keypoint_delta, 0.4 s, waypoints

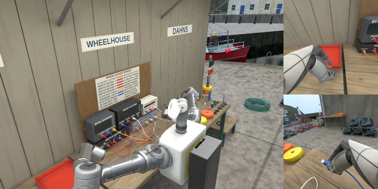R 366 1050 1754, 32 77 55, 86 0 -50, 2, tips 16 37 134, 17 62 135, 7 49 67, -11 47 60. L -345 915 1038, 12 91 40, 96 0 -29, 16, tips 15 -28 134, 16 -74 135, 7 -47 80, -11 -44 71. Base. Camera 1168, -1 38 92, 100 3 0

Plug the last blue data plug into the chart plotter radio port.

R425467496450499511446499528t502517494i503483493m500500500r500500499 L500500500496500502505500500t500500500i500500500m500501499r500500499 B500500500
